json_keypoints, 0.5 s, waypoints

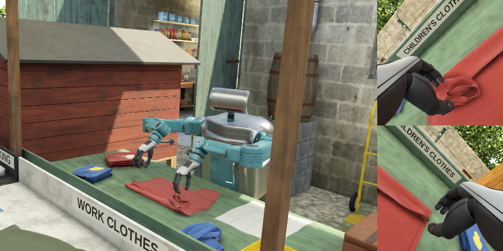R 520 -230 103, 17 0 -98, 98 3 17, 33, tips 15 23 124, 21 71 125, 4 71 125. L 513 62 70, 3 0 -100, -100 -8 -3, 45, tips 15 -17 124, 21 -77 125, 4 -77 125. Base. Camera 1667 1258 718, -68 -70 -20, -72 69 6
{"right": {"points": [499.5, -231.0, 220.8, 494.4, -231.3, 98.1, 546.2, -229.7, 107.2], "thumb": [14.6, 23.3, 124.1], "index": [21.5, 70.8, 125.5], "middle": [3.9, 71.1, 125.2]}, "left": {"points": [509.1, 61.5, 190.3, 480.6, 59.3, 69.2, 545.7, 64.4, 71.4], "thumb": [15.3, -16.7, 124.2], "index": [21.3, -76.7, 125.2], "middle": [3.7, -77.3, 125.5]}, "base": [0.0, 0.0, 0.000]}

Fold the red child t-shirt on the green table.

{"right": {"points": [499.6, -231.1, 220.4, 494.5, -231.3, 97.7, 546.4, -229.7, 106.8], "thumb": [14.8, 23.1, 124.1], "index": [21.4, 70.9, 125.5], "middle": [4.0, 71.2, 125.2]}, "left": {"points": [518.2, 61.7, 148.2, 483.7, 58.5, 28.1, 553.1, 65.2, 28.3], "thumb": [15.2, -14.5, 124.2], "index": [21.3, -79.0, 125.2], "middle": [3.7, -79.4, 125.4]}}
